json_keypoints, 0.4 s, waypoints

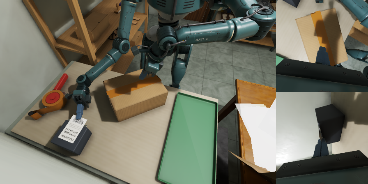R 657 -358 90, 95 29 -8, -7 -2 -100, 0. L 463 -94 222, 4 -37 -93, -99 -10 0, 0. Base. Camera 877 -22 682, -57 -13 -81, -20 98 -1
{"right": {"points": [542.9, -393.0, 99.1, 658.0, -357.6, 99.9, 656.5, -358.0, 79.8]}, "left": {"points": [458.4, -49.1, 332.9, 453.3, -94.7, 221.5, 473.2, -92.7, 221.6]}, "base": [0.0, 0.0, 0.000]}

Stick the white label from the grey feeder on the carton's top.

{"right": {"points": [536.2, -395.3, 138.9, 651.3, -359.9, 138.6, 649.6, -360.4, 118.6]}, "left": {"points": [458.6, -49.2, 332.8, 453.0, -94.8, 221.5, 473.8, -92.7, 221.5]}, "base": [0.0, -0.1, 0.000]}
